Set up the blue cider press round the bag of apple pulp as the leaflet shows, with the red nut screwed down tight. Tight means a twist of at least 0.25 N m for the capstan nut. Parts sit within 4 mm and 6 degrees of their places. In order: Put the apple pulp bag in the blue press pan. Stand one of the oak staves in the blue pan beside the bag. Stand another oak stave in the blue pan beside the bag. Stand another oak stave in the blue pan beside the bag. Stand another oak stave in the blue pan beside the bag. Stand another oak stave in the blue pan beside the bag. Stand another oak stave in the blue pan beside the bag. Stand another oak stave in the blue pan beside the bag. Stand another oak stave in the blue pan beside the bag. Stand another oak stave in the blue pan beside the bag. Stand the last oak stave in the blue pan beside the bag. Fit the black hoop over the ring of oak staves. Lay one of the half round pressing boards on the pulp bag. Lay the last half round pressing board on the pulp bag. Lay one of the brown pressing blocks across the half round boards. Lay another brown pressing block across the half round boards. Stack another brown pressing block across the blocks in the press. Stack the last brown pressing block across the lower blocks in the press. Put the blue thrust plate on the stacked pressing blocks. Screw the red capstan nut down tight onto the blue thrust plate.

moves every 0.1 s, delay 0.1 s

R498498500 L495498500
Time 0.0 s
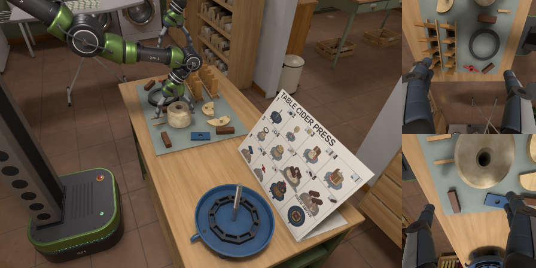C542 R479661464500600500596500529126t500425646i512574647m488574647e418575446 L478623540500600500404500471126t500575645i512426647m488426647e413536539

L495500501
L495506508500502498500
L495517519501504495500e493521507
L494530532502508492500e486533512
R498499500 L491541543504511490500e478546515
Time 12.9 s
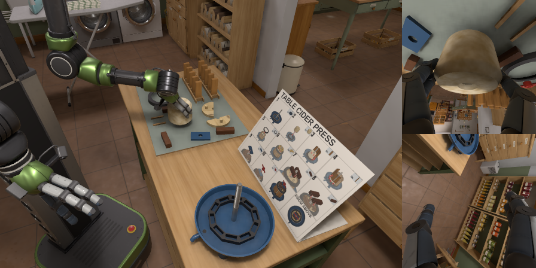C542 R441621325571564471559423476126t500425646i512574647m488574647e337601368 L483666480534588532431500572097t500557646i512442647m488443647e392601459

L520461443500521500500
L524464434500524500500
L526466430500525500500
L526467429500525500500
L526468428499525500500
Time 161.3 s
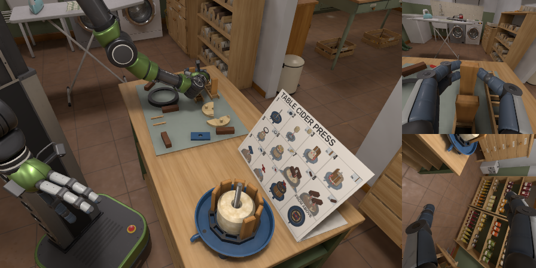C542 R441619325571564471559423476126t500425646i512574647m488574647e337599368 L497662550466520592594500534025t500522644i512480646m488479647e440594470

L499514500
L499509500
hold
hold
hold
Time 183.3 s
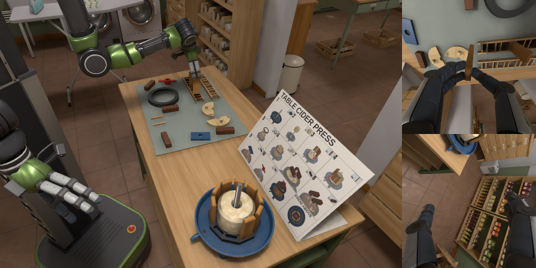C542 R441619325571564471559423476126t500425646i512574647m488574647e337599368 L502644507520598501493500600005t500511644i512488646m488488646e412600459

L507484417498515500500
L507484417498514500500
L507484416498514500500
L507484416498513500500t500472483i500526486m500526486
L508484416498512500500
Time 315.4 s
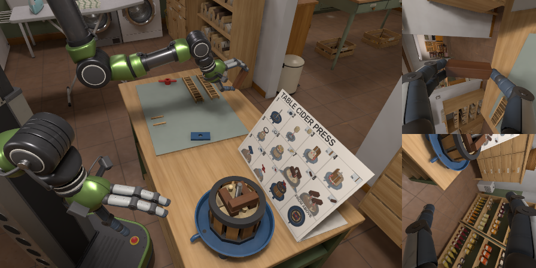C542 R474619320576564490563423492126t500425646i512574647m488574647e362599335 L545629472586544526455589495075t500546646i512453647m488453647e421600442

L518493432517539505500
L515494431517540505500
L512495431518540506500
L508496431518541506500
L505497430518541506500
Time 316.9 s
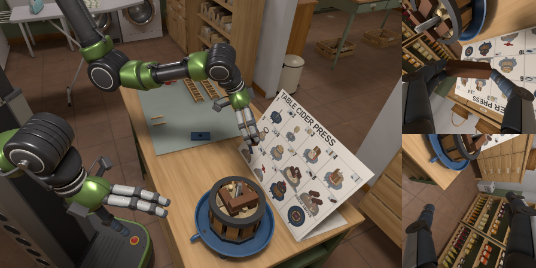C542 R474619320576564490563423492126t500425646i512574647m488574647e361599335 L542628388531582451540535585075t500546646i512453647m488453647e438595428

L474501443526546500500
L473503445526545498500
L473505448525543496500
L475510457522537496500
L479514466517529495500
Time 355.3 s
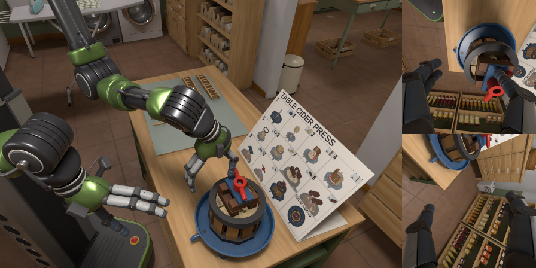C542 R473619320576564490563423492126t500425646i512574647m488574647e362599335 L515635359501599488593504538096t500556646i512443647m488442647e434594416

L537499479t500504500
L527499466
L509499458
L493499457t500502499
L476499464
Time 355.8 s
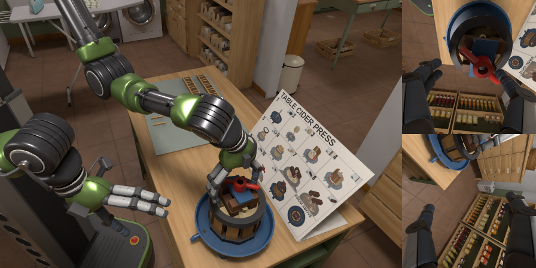C542 R474619320576564490563423492126t500425646i512574647m488574647e361599335 L525635347501599488592504538101t500560645i512443647m488442647e444586405

L464500474
L456500491
L455500508t500498501
L462501526t500497501
L474501538t500496501
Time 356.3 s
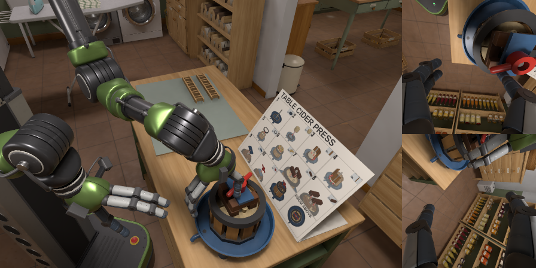C542 R473619320576564490563423492126t500425646i512574647m488574647e361599335 L510635344502599488593503538102t500561645i512443647m488442647e435591408

L492501544
L508500545
L523500537
L532500526
L532500513
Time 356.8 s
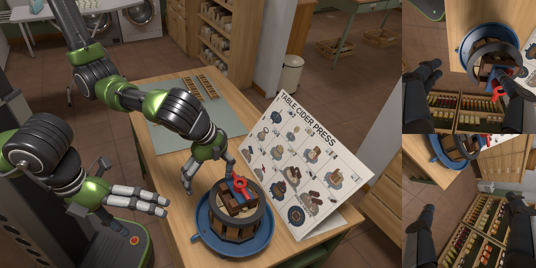C542 R473619320576564490563423492126t500425646i512574647m488574647e362599335 L513636359501599487593504537097t500557646i512443647m488442647e432594416

L527500505t500502500
L516499500
Lt500503500
R498499501
Lt500502499
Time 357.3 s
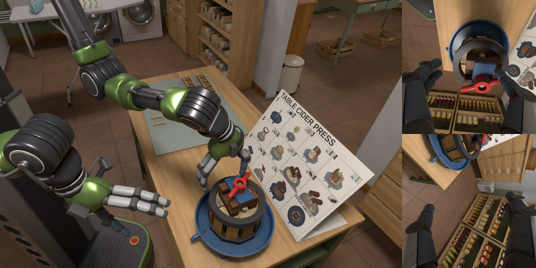C542 R473619320576564490563423492126t500425646i512574647m488574647e361599335 L520636360501599488593504538099t500559646i512443647m488442647e437593415

hold
hold
hold
L500499500t500501500
hold
hold
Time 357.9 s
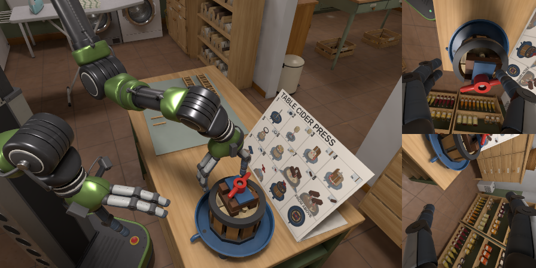C542 R473619320576564490563423492126t500425646i512574647m488574647e361599335 L520636360501599488593504538100t500559645i512443647m488442647e437593415

hold
L510499493
L520499484
L524499475
L519499470
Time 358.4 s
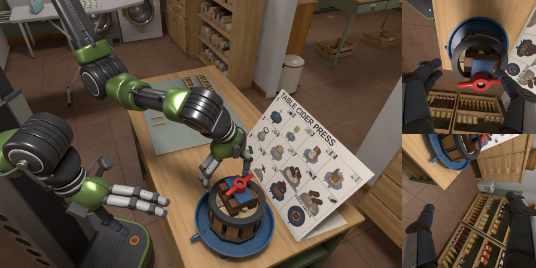C542 R473619320576564490563423492126t500425646i512574647m488574647e361599335 L522636358501599488593504538100t500560645i512443647m488442647e439591413

L508499468
L500499470
L493498475
L491498481t500499500
L492499488
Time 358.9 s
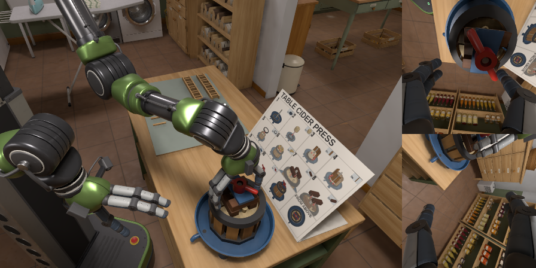C542 R473619320576564490563423492126t500425646i512574647m488574647e361599335 L526636345501599488592504538102t500562645i512443647m488442647e446585404

Lt500495501
hold
Lt500492502
Lt500490502
Lt500489502
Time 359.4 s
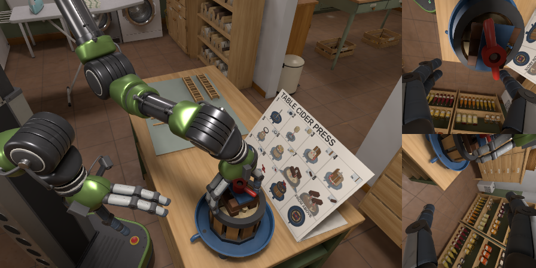C542 R474619320576564490563423492126t500425646i512574647m488574647e361599335 L525636344501599488592504539105t500565644i512443647m488442647e445585403

Lt500489502
Lt500488502
Lt500487502
Lt500487502
Lt500487502
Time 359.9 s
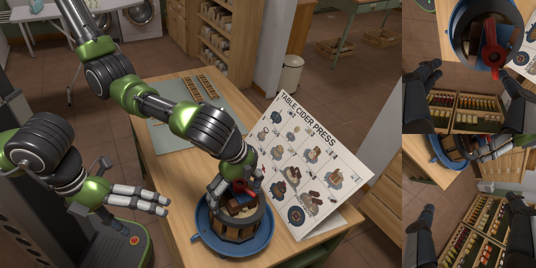C542 R474619320576564490563423492126t500425646i512574647m488574647e361599335 L525636344501599488592504539103t500563645i512443647m488442647e445585403

Lt500486502
L496498496
L494498494t500486502
L493498493t500486502
Lt500485502
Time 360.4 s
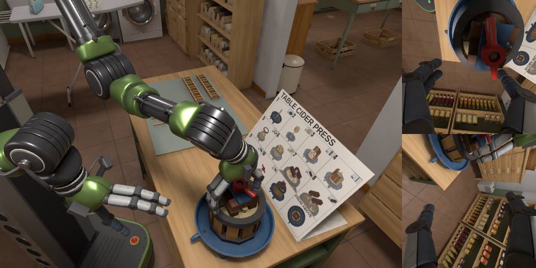C542 R474619320576564490563423492126t500425646i512574647m488574647e361599335 L525636343501599488592504539102t500562645i512443647m488442647e445585403

hold
Lt500484502
Lt500483502
Lt500482502
hold
Lt500481502
hold
Lt500480502
hold
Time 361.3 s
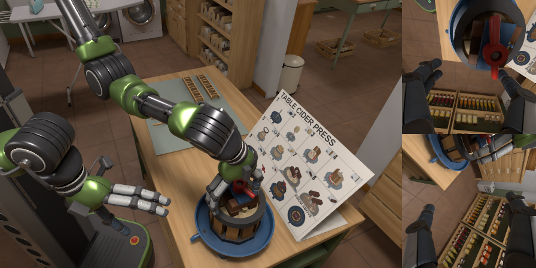C542 R474619320576564490563423492126t500425646i512574647m488574647e361599335 L525636343501599488592504539102t500561645i512443647m488442647e445585403

Lt500480502
Lt500485503i500494500m500495500
L496499497t500495505i500486500m500486500
L497499499t500497506
L500498504t500498505i500489499m500489499
L503496510t500501503m500495500
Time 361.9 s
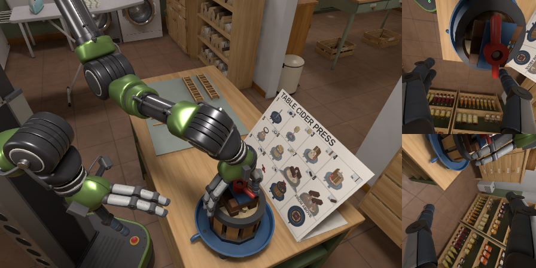C542 R473619320576564490563423492126t500425646i512574647m488574647e361599335 L524635343502599488592503538119t500565649i512428647m488428646e445585403

L503487510t500502501m500498500
L501476509t500505499
L493463510t500508496
L483456514t500508495
L470459521
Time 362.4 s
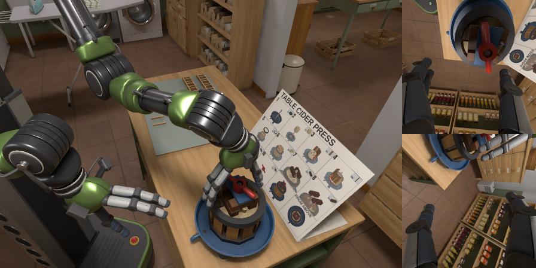C542 R474619320576564490563423492126t500425646i512574647m488574647e361599335 L525628346501599488593504538126t500570649i512426646m488426647e445585404

L461466526
L456474530
L457478529t500501500
L465483524
L475488517
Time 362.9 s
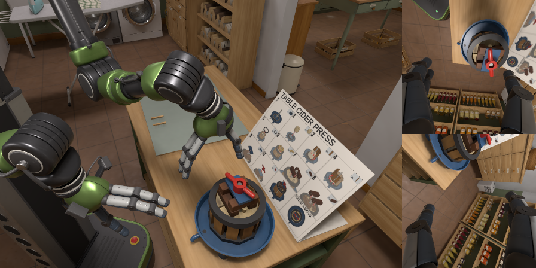C542 R473619320576564490563423492126t500425646i512574647m488574647e361599335 L509614357502599487593503538126t500575645i512426646m488426647e434593413

L486494510
L493497505
hold
hold
hold
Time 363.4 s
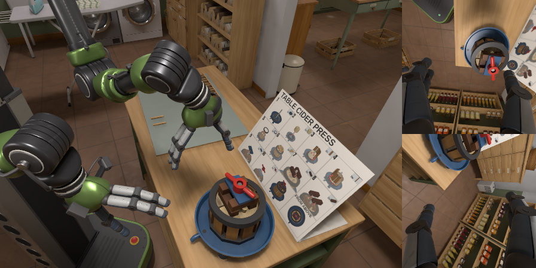C542 R473619320576564490563423492126t500425646i512574647m488574647e361599335 L505613360501599488593504538126t500575645i512426646m488426647e432594415

hold
hold
hold
hold
hold
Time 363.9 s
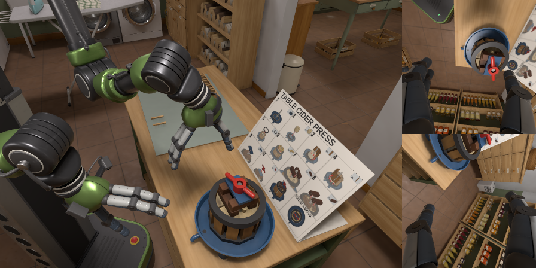C542 R473619320576564490563423492126t500425646i512574647m488574647e361599335 L505613360501599488593504538126t500575645i512426646m488426647e433594415

hold
hold
hold
hold
hold
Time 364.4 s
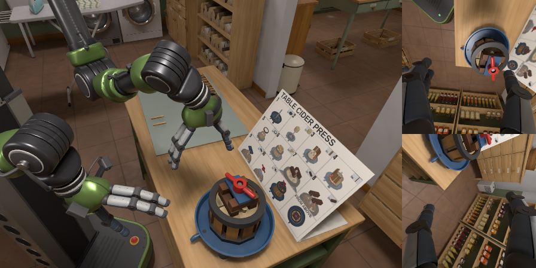C542 R473619320576564490563423492126t500425646i512574647m488574647e361599335 L505613360501599488593504538126t500575645i512426646m488426647e433594415

done
